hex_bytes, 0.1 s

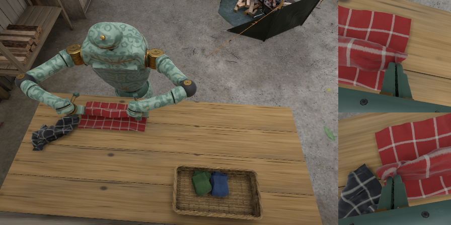R -517 1032 556, 2 94 33, 100 0 -5, 2. L -156 1031 543, 2 94 34, 100 1 -7, 2. Base. Camera 1900, 1 88 48, 100 -1 0

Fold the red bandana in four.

82580185480283E809FE88298028537FF8457FBFFF800800800
